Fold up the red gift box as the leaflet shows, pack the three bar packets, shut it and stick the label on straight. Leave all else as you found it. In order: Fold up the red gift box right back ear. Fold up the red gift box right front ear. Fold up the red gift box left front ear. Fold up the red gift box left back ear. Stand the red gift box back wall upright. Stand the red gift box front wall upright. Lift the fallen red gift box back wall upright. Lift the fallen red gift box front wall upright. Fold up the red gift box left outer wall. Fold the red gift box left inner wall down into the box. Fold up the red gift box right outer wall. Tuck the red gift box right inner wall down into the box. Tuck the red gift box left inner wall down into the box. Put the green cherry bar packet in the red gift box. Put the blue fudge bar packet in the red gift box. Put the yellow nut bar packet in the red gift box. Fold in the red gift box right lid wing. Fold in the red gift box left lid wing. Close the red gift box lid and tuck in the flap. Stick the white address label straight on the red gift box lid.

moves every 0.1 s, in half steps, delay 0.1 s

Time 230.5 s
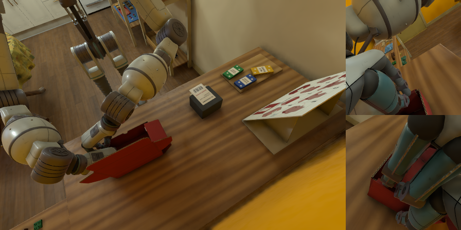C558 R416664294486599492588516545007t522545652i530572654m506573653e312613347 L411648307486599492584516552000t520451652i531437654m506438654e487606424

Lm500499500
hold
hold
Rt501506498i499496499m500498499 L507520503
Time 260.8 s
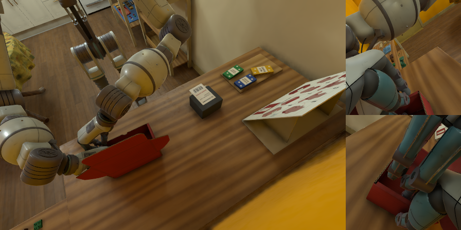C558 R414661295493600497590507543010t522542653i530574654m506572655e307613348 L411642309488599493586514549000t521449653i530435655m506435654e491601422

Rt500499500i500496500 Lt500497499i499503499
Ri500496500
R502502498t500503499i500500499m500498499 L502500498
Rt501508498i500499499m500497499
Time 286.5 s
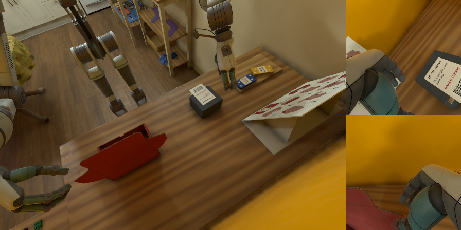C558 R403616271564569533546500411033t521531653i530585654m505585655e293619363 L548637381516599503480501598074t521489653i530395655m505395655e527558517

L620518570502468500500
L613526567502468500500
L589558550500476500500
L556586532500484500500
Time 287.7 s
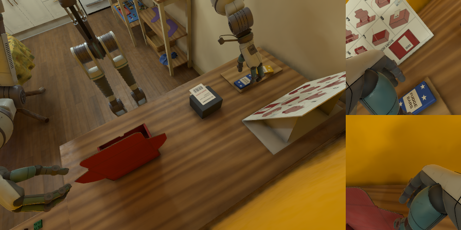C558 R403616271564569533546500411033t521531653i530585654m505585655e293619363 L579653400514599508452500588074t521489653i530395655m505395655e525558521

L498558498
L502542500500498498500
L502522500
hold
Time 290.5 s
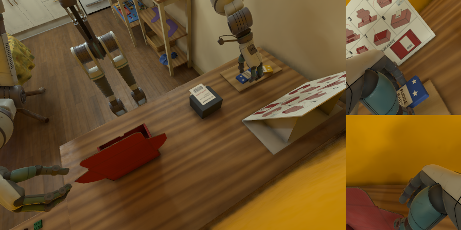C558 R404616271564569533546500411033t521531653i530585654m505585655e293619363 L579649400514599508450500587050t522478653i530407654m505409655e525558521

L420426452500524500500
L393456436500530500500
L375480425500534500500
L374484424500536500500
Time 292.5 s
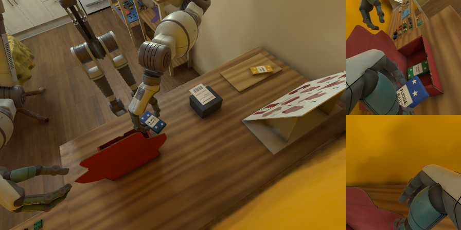C558 R403616271564570533546500411033t521531653i530585654m505585655e293619363 L459634328514598487569500572050t522478653i530407654m505409655e516592458

L379512427500542500500
L393520432500538500500
L428540444498528500500
L462554459498516500500
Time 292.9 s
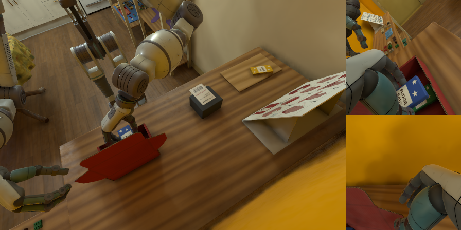C558 R403616271564570534546500411033t521531653i530585654m505585655e293619363 L436638313510598484586500551050t521478653i530407654m505409655e505595434

L489544480
L499518494
hold
hold
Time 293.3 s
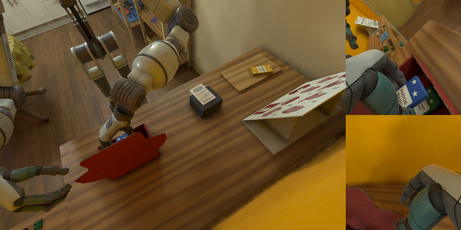C558 R404616271564570533546500411033t521531653i530585654m505585655e293619363 L433645309509598483588500547050t521478653i530407655m505409655e500597429

hold
L495526495
L490554494500498500500
L490570494
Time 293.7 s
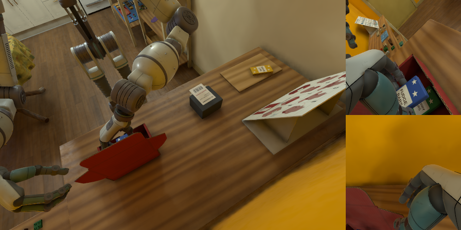C558 R403616271564569533546500411033t521531653i530585654m505585655e293619363 L433648309509598483588500547050t521478653i530407655m505409655e499598429

L499558494
L501548496
L500540500t500493499m501505499
L500522500t500498500i500501500m500502500
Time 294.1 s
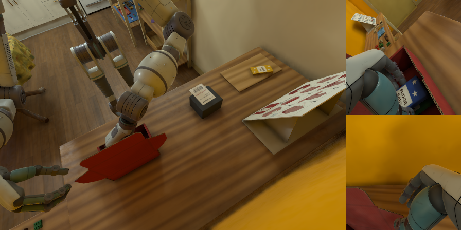C558 R403616271564569533546500411033t521531653i530585654m505585655e293619363 L432660308509598483588500547050t521478653i530407655m505409655e495602429

Lt500501500i500499500m500499500
hold
Li500499500
Lt500501500i500499500m500499500
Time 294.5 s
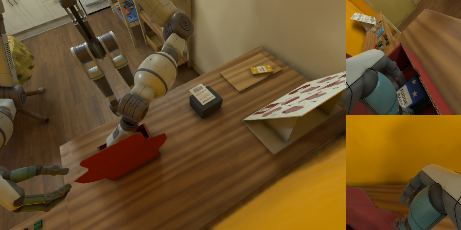C558 R403616271564569533546500411033t521531653i530585654m505585655e293619363 L432661308509598483588500547053t521480654i530406655m505407655e494603430

Lt500503500i500497500m500497500
Lt500507500i500493500m500491499
Lt500508500i500490500m500490499
Lt500505500i500494500
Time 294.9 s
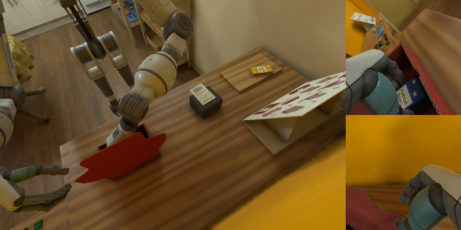C558 R403616271564569533546500411033t521531653i530585654m505585655e293619363 L432661308509598483588500547063t521485654i530401655m505401655e494603430

hold
hold
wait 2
L500488502
L501476504e512488499
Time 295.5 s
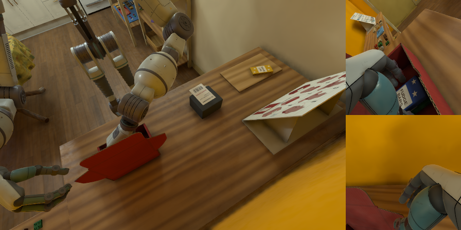C558 R403616271564569534546500411033t521531653i530585654m505585655e293619363 L432661308509598483588500547071t521488654i530397655m505396654e494603430

L501468504e514484499
L502462508t501501500i500499500m500499500
L506432519500498500500i500498500
L518404535500494500500t500501500
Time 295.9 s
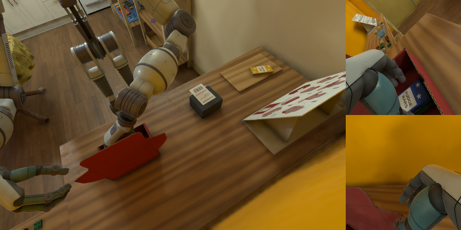C558 R403616271564569534546500411033t521531653i530585654m505585655e293619363 L432654309509598483588500548072t521488654i530396655m505395654e497601430

L553416554500486500500
L591450568502480502500
L615478575502476502500
L621482573500474502500
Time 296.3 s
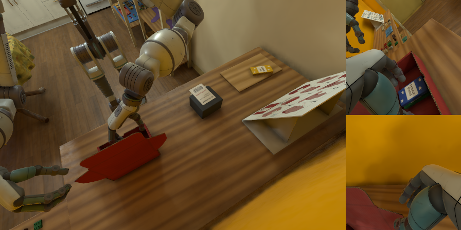C558 R403616271564569534546500411033t521531653i530585654m505585655e293619363 L445640320511598484583500556074t521489654i530395655m505395654e507596440

L621486573500474502500
L619486574502474502500
L619486572502476500500
L617486572502476500500
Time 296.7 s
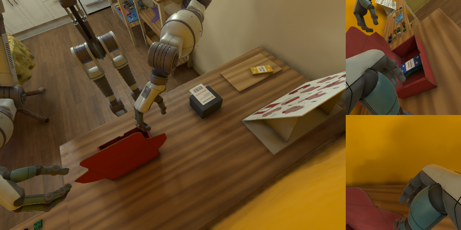C558 R403616271564569533546500411033t521531653i530585654m505585655e293619363 L469636335512598486571501570074t521489654i530395655m505395654e517590462

L617490572502476500500
L619490572500474502500e532442599
L621492573500474502500
L619492574502476500500
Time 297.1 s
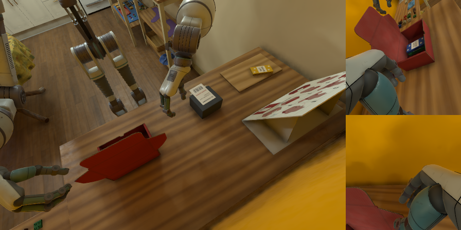C558 R403616271564569534546500411033t521531653i530585654m505585655e293619363 L493634350514598489558501582074t521489654i530395655m505395654e524580483

L617496574502476500500
L619498572500476500500
L619502572500476500500
L620502571502478500500
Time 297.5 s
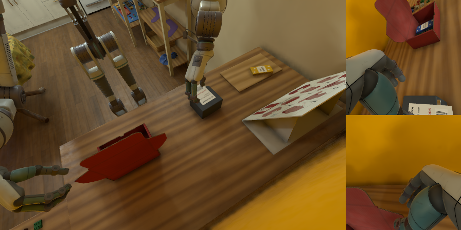C558 R403616271564569533546500411033t521531653i530585654m505585655e293619363 L517633365515598491543501590074t521489654i530395655m505395654e528568501

L619504574502478500500
L621504573500478500500
L619508574500478502500
L620510571500478500500
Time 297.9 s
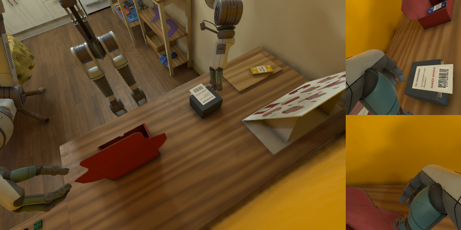C558 R403616271564569534546500411033t521531653i530585654m505585655e293620363 L541634380516599494529501596074t521489654i530395655m505395654e529555515

L619512572502478500500
L619514572502478500500
L619514572500480500500
L619516572500480500500
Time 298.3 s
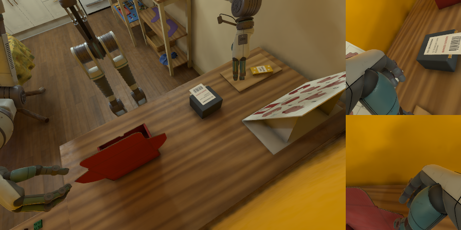C558 R403616271564569533546500411033t521531653i530585654m505585655e293620363 L565636395516599497514501599074t521489654i530395655m505395654e528546522

L619516574502478500500
L621514573502478500500e501486504
L619516574502480500500
L614522569500480498500
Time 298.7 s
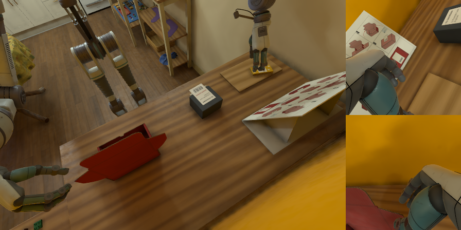C558 R403616271564569533546500411033t521531653i530585654m505585655e293619363 L589639410515599500500500600074t521489654i530395655m505395654e528543524

L587556552500484498500
L559584534502490498500
L526574517502496500500
hold
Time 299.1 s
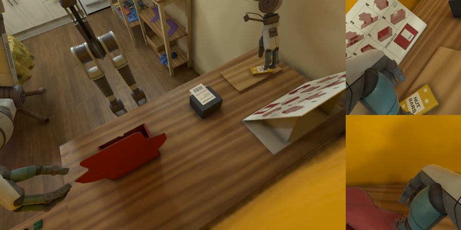C558 R403616271564570533546500411033t521531653i530585654m505585655e293619363 L605651420515599501490500600074t521489654i530395655m505395654e528550521

hold
hold
hold
hold
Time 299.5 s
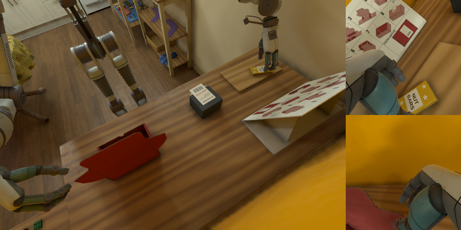C558 R403616271564569534546500411033t521531653i530585654m505585655e293619363 L605652420516599502490500600074t521489654i530395655m505395654e527553520

hold
L500502498
hold
hold
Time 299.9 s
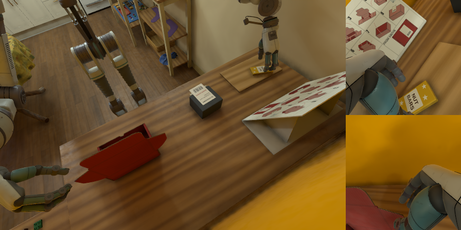C558 R403616271564569533546500411033t521531653i530585654m505585655e293619363 L605652420516599502490500600074t521489654i530395655m505395654e527553520

L500500500
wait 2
L496526499
L493550497
L491560498500502500500
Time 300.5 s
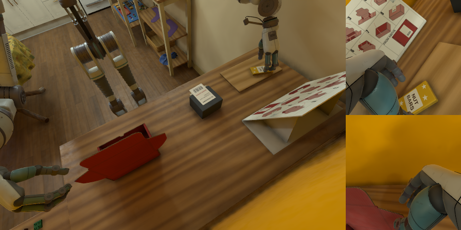C558 R403616271564569533546500411033t521531653i530585654m505585655e293619363 L605653420516599501490500599074t521489654i530395655m505395654e527554520

L500542500
L500522500
hold
L498502500
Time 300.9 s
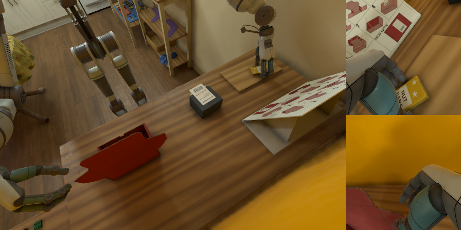C558 R404616271564569533546500411033t521531653i530585654m505585655e293619363 L605663420516599501491500600074t521489654i530395655m505395654e526560517

Lt500499500i500502500m500502500
Lt500496500i500505500m500505500
Li500505500
Lt500496500i500505500m500505500
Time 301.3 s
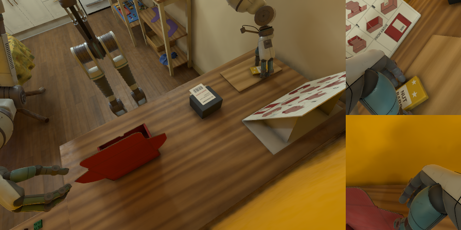C558 R403616271564569533546500411033t521531653i530585654m505585655e293619363 L604663420516599501491500600071t521488654i530396655m505397654e526560517

Lt500497500i500505500m500505500
Lt500497500i500505500m500505500
Lt500496500i500505500m500505500
Li500505500m500505500
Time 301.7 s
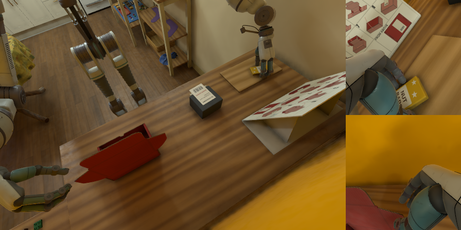C558 R403616271564569534546500411033t521531653i530585654m505585655e293619363 L604663420516599501491501600061t521483654i530400655m505403654e526560518

Lt500496500i500505500m500505500
Lt500496500i500505500m500505500
Lt500501500i500505500m500499500
Li500505500
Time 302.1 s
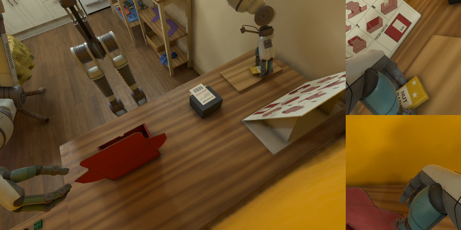C558 R403616271564569534546500411033t521531653i530585654m505585655e293619363 L604663419516599501491501600054t522481654i530404655m505408655e526560518

Li500505500
Li500505500
Li500506500
Lt500498500i500501500
Lt500494499i500503499m500502499
Lt500490499i500505499m501503500
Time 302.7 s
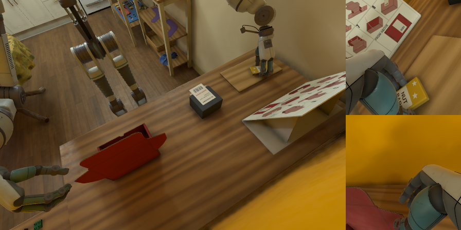C558 R403616271564569534546500411033t521531653i530585654m505585655e293619363 L604663420516599501491501600053t521481654i529408655m505407654e526560518

Lt501488499i500508499m501503500
hold
Lt501489499i500510499m500504499
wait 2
L500492502i500509498m500504499
L500476502
L502442500
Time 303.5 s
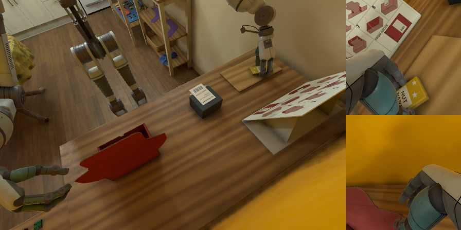C558 R403616271564569534546500411033t521531653i530585654m505585655e293619363 L604662420516599501491500600050t521479653i530409655m506408654e526560518

L498412498
L484394491500504500500
L461400482500508500500
L428426461500514500500
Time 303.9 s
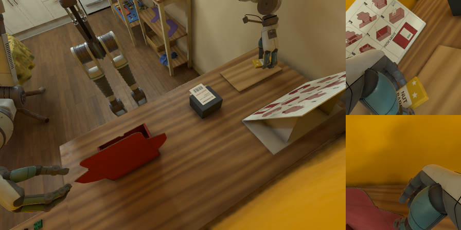C558 R404616271564569533546500411033t521531653i530585654m505585655e293619363 L603647419516599501492500600050t521480654i530409655m506408654e527549522

L397456443500520500500
L378480433500526502500e502480502
L376486431500526500500
L376488431498526500500
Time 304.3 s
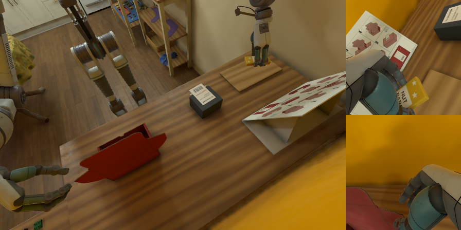C558 R403616271564569534546500411033t521531653i530585654m505585655e293619363 L585637409517599499504500600050t521480654i530409655m506408654e528540525

L374492432498526502500
L374490432500526502500
L376488429500526500500
L376492429498526500500
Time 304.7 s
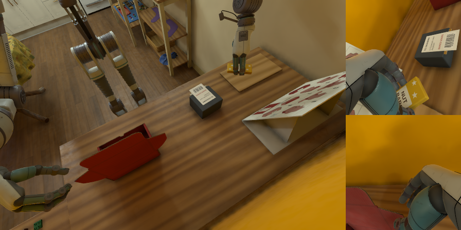C558 R403616271564569534546500411033t521531653i530585654m505585655e293619363 L560634395517599496522500598050t521480654i530409655m506408654e528543523

L376492429498526500500
L376494429500526500500
L378494429500524500500
L378496429500524500500
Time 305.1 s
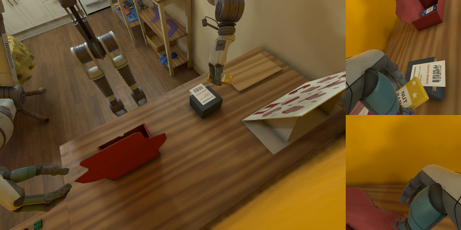C558 R403616271564570533546500411033t521531653i530585654m505585655e293619363 L535633381517598493539500592050t521480654i530409655m506408654e529553516

L379496427498524502500e497564433
L377498425498524502500e495564423
L379500427498524500500
L377502425500522500500
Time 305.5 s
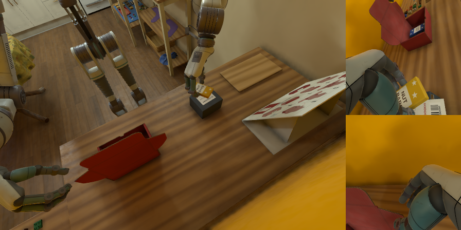C558 R403616271564570533546500411033t521531653i530585654m505585655e293619363 L510632366515598490554500584050t521480654i530409655m506408654e528566503

L381504424500522500500
L381504424498522500500
L381504424498522498500
L381508424500522500500
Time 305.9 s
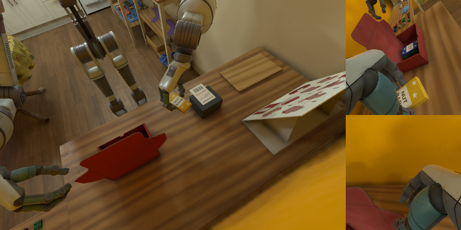C558 R403616271564570533546500411033t521531653i530585654m505585655e293619363 L486633351513598488566500575050t521480654i530409655m506408654e524580484

L380508422500522500500
L382508422498520500500
L380508422498520500500
L383508424498520500500
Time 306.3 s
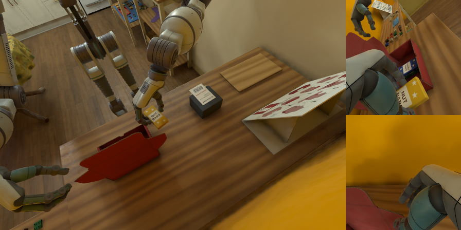C558 R403616271564570533546500411033t521531653i530585654m505585655e293619363 L462635335512598486577500564050t521480654i530409655m506408654e517591461

L383508424500522498500
L391514426500520498500
L406520427498518500500t502488498
L447536438498510500500
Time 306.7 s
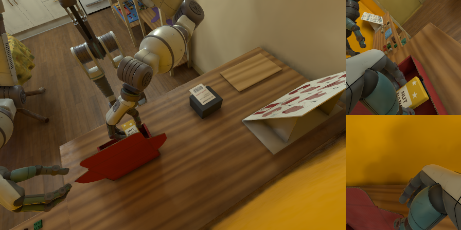C558 R403616271564570533546500411033t521531653i530585654m505585655e293619363 L438637319510598484585500552050t521480654i530409655m506408654e505596438

L485546452498506500500
L508536474
hold
hold
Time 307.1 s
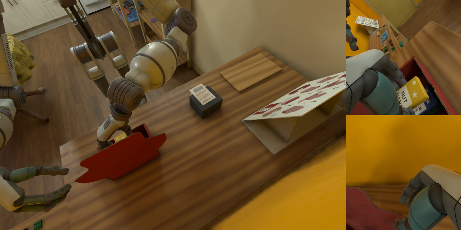C558 R403616271564569534546500411033t521531653i530585654m505585655e293619363 L432645309509598483588500547050t522480653i530409655m506409654e498599429

hold
hold
hold
L502522498e500500498
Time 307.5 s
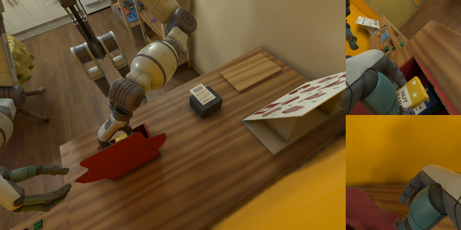C558 R403616271564569533546500411033t521531653i530585654m505585655e293619363 L432645309509598483588500547050t522480653i530409655m506409654e498599429

L503542497
L503554497
L503546495
L502536498
